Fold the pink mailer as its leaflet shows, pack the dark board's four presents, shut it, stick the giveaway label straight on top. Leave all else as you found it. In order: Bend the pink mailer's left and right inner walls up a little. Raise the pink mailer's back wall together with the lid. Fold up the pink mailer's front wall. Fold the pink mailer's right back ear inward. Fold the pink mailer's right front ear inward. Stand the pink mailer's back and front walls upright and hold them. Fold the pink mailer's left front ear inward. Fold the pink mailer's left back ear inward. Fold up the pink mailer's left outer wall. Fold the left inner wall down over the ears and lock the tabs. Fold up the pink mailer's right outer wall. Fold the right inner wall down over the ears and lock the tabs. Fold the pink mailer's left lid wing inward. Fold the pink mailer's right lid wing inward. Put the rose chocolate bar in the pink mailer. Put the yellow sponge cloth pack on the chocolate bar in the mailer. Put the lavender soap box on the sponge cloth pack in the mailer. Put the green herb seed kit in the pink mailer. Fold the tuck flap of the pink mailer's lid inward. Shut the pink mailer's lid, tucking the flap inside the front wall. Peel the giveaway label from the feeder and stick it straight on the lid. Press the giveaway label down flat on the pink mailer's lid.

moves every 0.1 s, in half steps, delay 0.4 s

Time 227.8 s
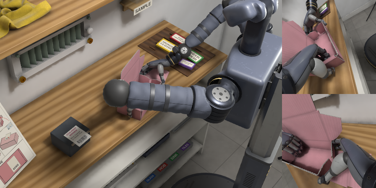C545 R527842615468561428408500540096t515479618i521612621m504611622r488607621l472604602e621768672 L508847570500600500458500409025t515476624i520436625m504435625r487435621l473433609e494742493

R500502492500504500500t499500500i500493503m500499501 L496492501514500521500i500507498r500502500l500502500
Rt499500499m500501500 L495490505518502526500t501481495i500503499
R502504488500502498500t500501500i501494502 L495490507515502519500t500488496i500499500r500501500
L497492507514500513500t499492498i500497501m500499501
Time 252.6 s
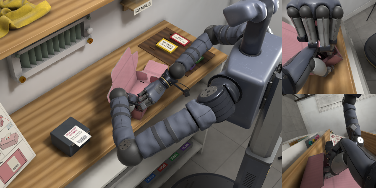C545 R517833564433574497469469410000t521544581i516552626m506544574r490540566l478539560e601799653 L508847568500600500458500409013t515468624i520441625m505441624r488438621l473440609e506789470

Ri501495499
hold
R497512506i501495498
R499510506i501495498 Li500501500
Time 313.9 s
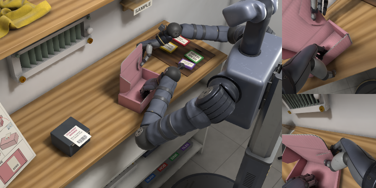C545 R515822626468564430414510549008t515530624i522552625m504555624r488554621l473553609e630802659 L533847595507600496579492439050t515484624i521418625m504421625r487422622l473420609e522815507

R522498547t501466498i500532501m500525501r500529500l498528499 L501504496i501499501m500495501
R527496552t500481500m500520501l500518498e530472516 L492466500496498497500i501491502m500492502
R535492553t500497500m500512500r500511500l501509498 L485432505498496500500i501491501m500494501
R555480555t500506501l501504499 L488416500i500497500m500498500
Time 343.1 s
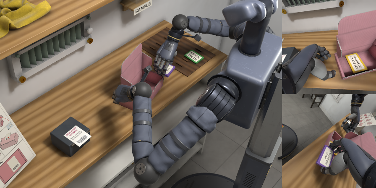C545 R545824616494600504453500412070t516505624i521591626m504591625r487587622l473587609e627798661 L504823569522588542592496460047t515484624i521422625m504422625r487422622l473420609e521806462

R442500471
R481500490t499513500r501499500
R502500502500500502500
hold
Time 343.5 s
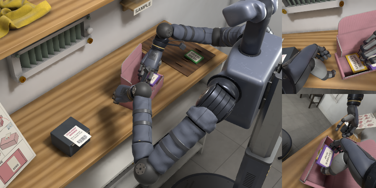C545 R526825601494600503453500412070t516505624i521591626m504591625r487587622l473587609e605803652 L504823569522588542592496460047t515484624i521422625m504422625r487422622l473420609e521806462

R502504502
R497528504500496502500
R497556507499494504500
R499570508
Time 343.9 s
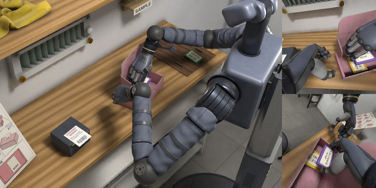C545 R519825598494600504453500412070t515505624i521591626m504591625r488587622l473587609e598802649 L504823569522588542592496460047t515484624i521422625m504422625r487422622l473420609e521806462

R501568504
R500554502
R500538500500500500500
R500518498
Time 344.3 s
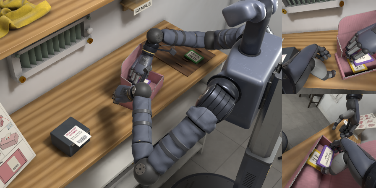C545 R518831598493600503455499411070t515505624i521591626m504591625r488587622l473587609e600804648 L504823569522588542592496460047t515484624i521422625m504422625r487422622l473420609e521806462

hold
hold
R500500500t501510500i499496500m500496500
Rt500503500i500499500m500499500r500499500
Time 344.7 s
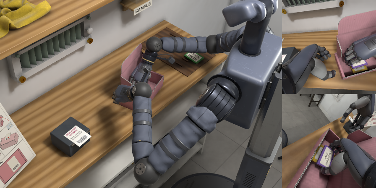C545 R518842599492600503455499411070t515505624i521591626m504591625r488587622l473587609e603808646 L504823569522588542592496460047t515484624i521422625m504422625r487422622l473420609e521806462

Rt500499500i500501500m500501500r500501500l500501500
Rt500498500i500502500m500502500r500503500l500502500
Rt500497500i500503500m500503500r500504500l500503500
Rt500496500i500504500m500504500r500505500l500504499
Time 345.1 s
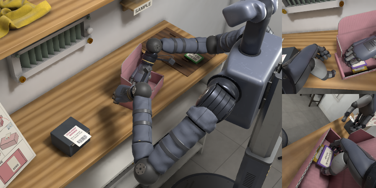C545 R518843599492600503455499411071t515505624i521591626m504591625r488587622l473587609e603809646 L504823569522588542592496460047t515484624i521422625m504422625r487422622l473420609e521806462

Rt500487499i500512499m500511500r500514500l500512495
Rt500485498i500514497m500513499r500514499l500513494
Ri500508498r500511499
Rt501495499i500502499r500506499l499506497
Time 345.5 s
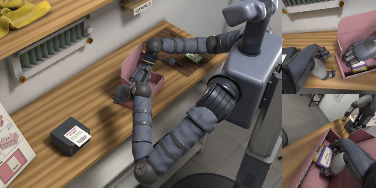C545 R518843599492600503455499411078t515501624i521595626m504594625r487591622l473591609e603809646 L504823569522588542592496460047t515484624i521422625m504422625r487422622l473420609e521806462

hold
hold
R502492500r500501500
R508456501
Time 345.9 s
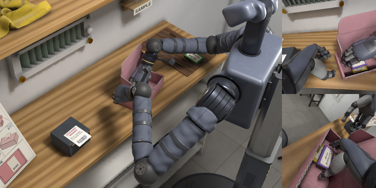C545 R518843599492600503455499411096t514487623i521604625m504607624r487605621l473603603e603809646 L504823569522588542592496460047t515484624i521422625m504422625r487422622l473420609e521806462

R514422503500498502500
R529422509
R546444517
R569464533500502498500
R589476549501502496500
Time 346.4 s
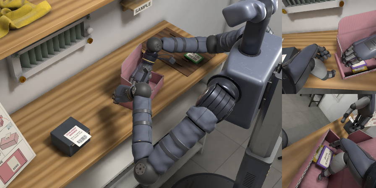C545 R519840599492600503455499411096t515486623i521603625m504607624r487608621l472604602e603808647 L504823569522588542592496460047t515484624i521422625m504422625r487422622l473420609e521806462

R593484568501502494500
R587490581501502494500
R582494586501504496500
R578498584501512496500
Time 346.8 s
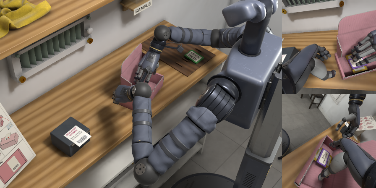C545 R528827603491600503455499411096t515486623i521603625m504607624r487608621l472604602e609803653 L504823569522588542592496460047t515484624i521422625m504422625r487422622l473420609e521806462

R576500573504530501500
R576502561506548503500
R578502553507554505500
R574502550509554506500
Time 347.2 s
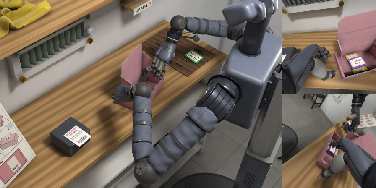C545 R547824619494600504453501412096t515486623i521603625m504607624r487608621l472604602e631797662 L504823569522588542592496460047t515484624i521422625m504422625r487422622l473420609e521806462

R568502547507552503500
R561502544506548503500e545296498
R560502550504548503500e515306485
R566502559499552504500e516352466
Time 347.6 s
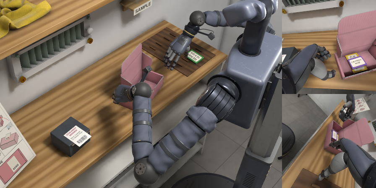C545 R564824633494599509429502430096t515486623i521603625m504607624r487608621l472604602e658781665 L504823569522588542592496460047t515484624i521422625m504422625r487422622l473420609e521806462

R557504564495554503500
R540506558495554503500
R521508551498556500500
R508508544498558500500
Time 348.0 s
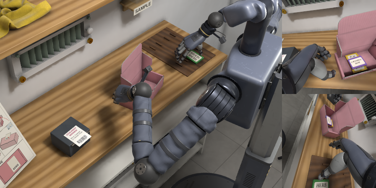C545 R578825643496599515408503460096t515486623i521603625m504607624r487608621l472604602e670741664 L504823569522588542592496460047t515484624i521422625m504422625r487422622l473420609e521806462

R499508538500558500500
R493506535502556500500
R491504535504556499500
R493506535506556499500
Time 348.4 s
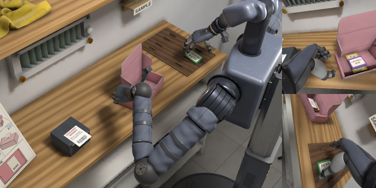C545 R587826657501599513400500505096t515486623i521603625m504607624r487608621l472604602e678735658 L504823569522588542592496460047t515484624i521422625m504422625r487422622l473420609e521806462

R494506533506556499500
R492506531506556499500
R494504523506542499500
hold
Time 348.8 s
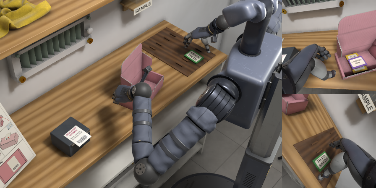C545 R587827665506599513411500545096t515486623i521603625m504607624r487608621l472604602e676744661 L504823569522588542592496460047t515484624i521422625m504422625r487422622l473420609e521806462

R500500502502504500500
hold
hold
R500518500498500498500
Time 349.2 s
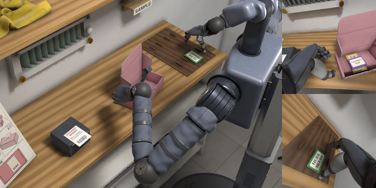C545 R586828670511598514430498571096t515486623i521603625m504607624r487608621l472604602e672752665 L504823569522588542592496460047t515484624i521422625m504422625r487422622l473420609e521806462

R500548500499500496500
R500566500
R502570502501502496500
R502560500
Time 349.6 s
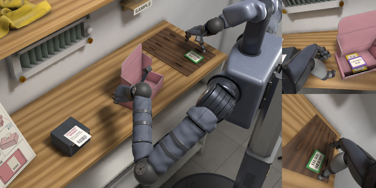C545 R586828670511598515431497572096t515486623i521603625m504607624r487608621l472604602e671753665 L504823569522588542592496460047t515484624i521422625m504422625r487422622l473420609e521806462

R500544500500502498500
R500526500
hold
hold
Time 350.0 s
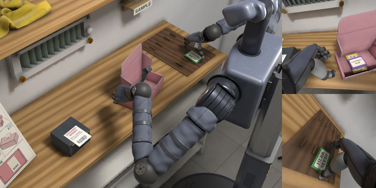C545 R586841671514598514432499573096t515486623i521603625m504607624r487608621l472604602e668760666 L504823569522588542592496460047t515484624i521422625m504422625r487422622l473420609e521806462

hold
R500500500
Rt500506502i500496500m500496501r500494500l500496502
Rt500513502i500489500m500489501r500487500l500491505
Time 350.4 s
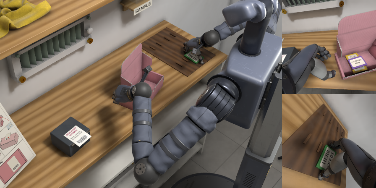C545 R586847671515598514432500574096t515486623i521603625m504607624r487608621l472604602e666764667 L504823569522588542592496460047t515484624i521422625m504422625r487422622l473420609e521806462

Rr500487500l500490505
Rt500512500i500493499m500488500r500487500l500489504
Rt499501500i500501500m500488500r500487500l500489503
Rt499497500i500503500m500488500r500500501l500492501
Rt499506501i500496500m500502500r500499500l500502500
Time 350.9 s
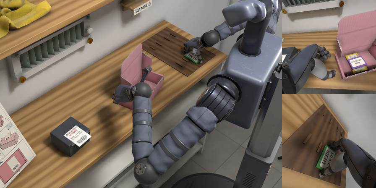C545 R586847671515598514432499574088t515495625i521597626m504600625r487599621l472597606e666764667 L504823569522588542592496460047t515484624i521422625m504422625r487422622l473420609e521806462

Rt499515502i500492501
Rt500520502i500491501
Rt500514501m500498500r501497500
R500490498498498498500m500496500r501495501
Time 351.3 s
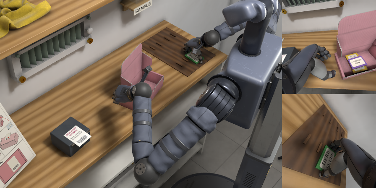C545 R586847671515598514432499574085t515493624i521596625m504589625r487591622l472585609e666764667 L504823569522588542592496460047t515484624i521422625m504422625r487422622l473420609e521806462

R496452497498496498500t500511500
R493414493498490500500
R490408480496480499500
R489426470496468499500
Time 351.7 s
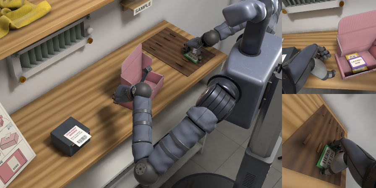C545 R586846670515598514432500573079t516500625i521594626m504594625r487594621l473589609e666764667 L504823569522588542592496460047t515484624i521422625m504422625r487422622l473420609e521806462

R496454469494456499500m500498500r500497500
R505476472494450501500
R511488472494448501500
R514494468494446501500
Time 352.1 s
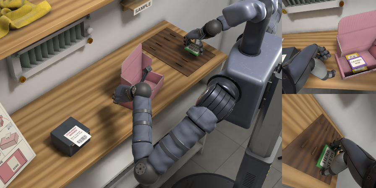C545 R584831668514598514424501565079t516500624i521593626m504594625r487593622l473589609e669756666 L504823569522588542592496460047t515484624i521422625m504422625r487422622l473420609e521806462

R512496466494446501500
R511496465494446499500e513466486
R504496466494446499500
R494496466496446501500
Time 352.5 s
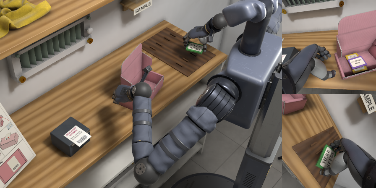C545 R585826661509599514406504534079t516500624i521593626m504594625r487593622l473589609e675745662 L504823569522588542592496460047t515484624i521422625m504422625r487422622l473420609e521806462

R476498457496448501500
R457498449496448501500
R439498444496448499500
R429496442496446499500
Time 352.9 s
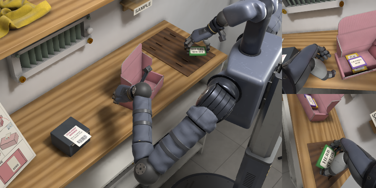C545 R586825654504599513400504494079t516500624i521593626m504594625r487593622l473589609e678737659 L504823569522588542592496460047t515484624i521422625m504422625r487422622l473420609e521806462

R425496441494444501500
R425496441494446501500
R425496441496446501500t498512501
R425496441498448502500
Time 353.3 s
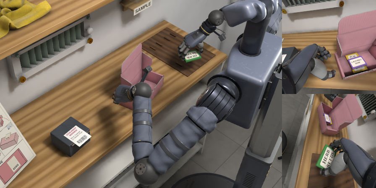C545 R576824643499599510410503457079t516500624i521593626m504594625r487593622l473589609e672747664 L504823569522588542592496460047t515484624i521422625m504422625r487422622l473420609e521806462

R426498437498454500500
R425500431498462500500
R425502423498478500500
R424504415
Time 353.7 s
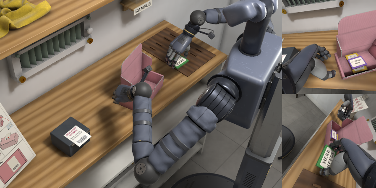C545 R560823630495600505434501425079t516500624i521593626m504594625r487593622l473589609e655776668 L504823569522588542592496460047t515484624i521422625m504422625r487422622l473420609e521806462

R420504416
R412502425502502502500t500512501i500494500
R404502435
R408502446
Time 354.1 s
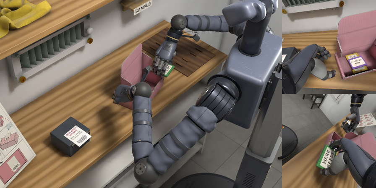C545 R542824613495600502453500412079t515500625i521593626m504594625r487593622l473589609e623794663 L504823569522588542592496460047t515484624i521422625m504422625r487422622l473420609e521806462

R445502469
R483500491
hold
hold
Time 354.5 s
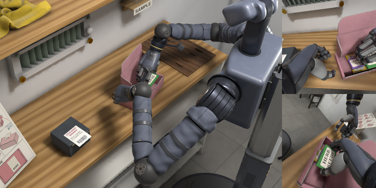C545 R524824600495600503453500412079t515500625i521593625m504594625r487593622l473589609e606797656 L504823569522588542592496460047t515484624i521422625m504422625r487422622l473420609e521806462

hold
R498506500t501512501
R496528501495498495500
R495552503491496492500
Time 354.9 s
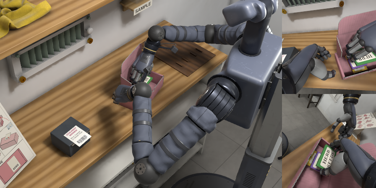C545 R520825597494600503452500412079t515500625i521593625m504594625r487593622l473589609e599798653 L504823569522588542592496460047t515484624i521422625m504422625r487422622l473420609e521806462

R497562504493496495500
R497562504
R500548500500500498500
R500532498
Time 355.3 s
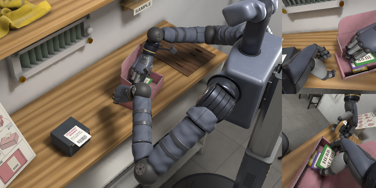C545 R519829597497600501453499412079t516500625i521593625m504594625r487593622l473589609e599799652 L504823569522588542592496460047t515484624i521422625m504422625r487422622l473420609e521806462

R500514500
hold
hold
Rt499506500i500497500m500499500r500498500
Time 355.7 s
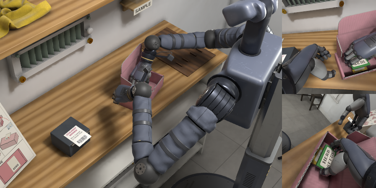C545 R519841598499600499454498411079t516500625i521593625m504594625r487593622l473589609e601803649 L504823569522588542592496460047t515484624i521422625m504422625r487422622l473420609e521806462

Rt500499500i500499500m500499500r500499500
Rt500498500i500501500m500502500r500502500l500501499
Rt500498500i500503500m500503500r500503500l500503499
Rt500498500i500504500m500505500r500505500l500505498
Rt500494500i500505501m500507500r500508500l500508497
R500500500t499495500r500507500l500508497
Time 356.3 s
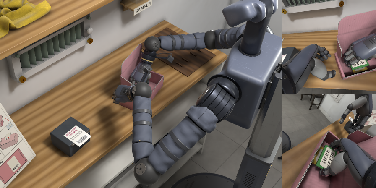C545 R519841598499600499454499411080t516499624i521594625m504594625r487593621l473589609e601803649 L504823569522588542592496460047t515484624i521422625m504422625r487422622l473420609e521806462

Ri500504500l499508497
Rl499506497
Rl499504498
R504476499500500502500e500488512
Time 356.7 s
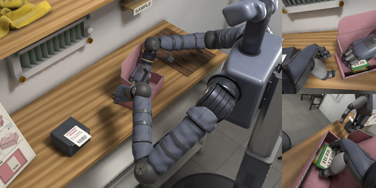C545 R519841598499600499454499411090t516494624i521599625m504599625r487599622l473592608e601804649 L504823569522588542592496460047t515484624i521422625m504422625r487422622l473420609e521806462

R509434498501502504500
R512408500499514506500
R515412505491530504500
R518422512487544506500
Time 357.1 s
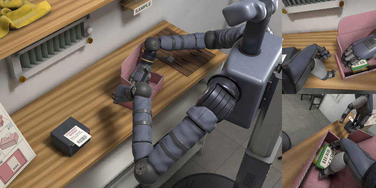C545 R519841598499600499454498411096t515491624i521603625m504602625r487603622l472601604e601804649 L504823569522588542592496460047t515484624i521422625m504422625r487422622l473420609e521806462

R524428515487550506500
R528432511488552508500 L505506507
R533436506490552512500 L515518515500498500500
R534438502491552517500 L522528522500496500500
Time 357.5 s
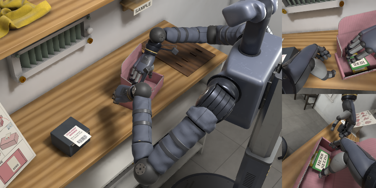C545 R521825598495600497445495417096t515491624i521603625m504602625r487603622l472602604e603799654 L504823569522588542592496460047t515484624i521422625m504422625r487422622l473420609e521806462

R528438503491552517500 L525530527500496500500
R513440506493552517500 L520522522
R494442509495552515500 L510510510500498500500
R476442510497552516500
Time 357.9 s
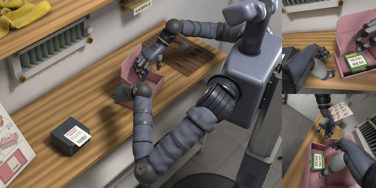C545 R527809600484598492417482448096t515491624i521603625m504602625r487603622l472602604e616798659 L506825571521588542592496461047t515484624i521422625m504422625r487422622l473420609e523809465

R464444509497552516500
R457452510499552518500
R455462512501550518500 L500500500
R448478519503544519500 L500500500
